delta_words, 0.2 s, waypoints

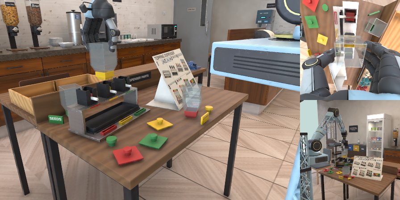R -197 78 916, -2 100 1, -85 -2 53, 74, tips 0 -50 176, 30 47 178, 0 48 178, -30 48 178. Base. Camera 409, 0 33 95, 100 1 0

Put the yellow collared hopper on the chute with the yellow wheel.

R down 3 tipaway 0 close 15t500526495i500485498m500484498r500483498 B500500500
